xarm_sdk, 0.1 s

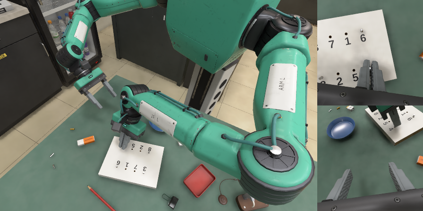R 490 -109 90, -19 72 -67, 97 26 0, 70. L 539 76 42, 37 10 -92, 27 -96 0, 4. Base. Camera 668 348 621, -47 -44 -77, -75 66 8
right.set_servo_cartesian([489.7, -108.6, 89.6, -179.9, -47.8, 104.8])
right.set_gripper_position(541)
left.set_servo_cartesian([539.1, 75.8, 42.4, 179.7, -22.8, 15.7])
left.set_gripper_position(28)
base.move(0.0, 0.0, 0.0)

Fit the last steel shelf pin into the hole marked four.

right.set_servo_cartesian([489.7, -108.8, 89.6, -179.8, -47.8, 104.8])
left.set_servo_cartesian([539.4, 75.8, 40.4, 179.7, -22.8, 15.7])
left.set_gripper_position(0)
base.move(0.1, 0.1, 0.0)
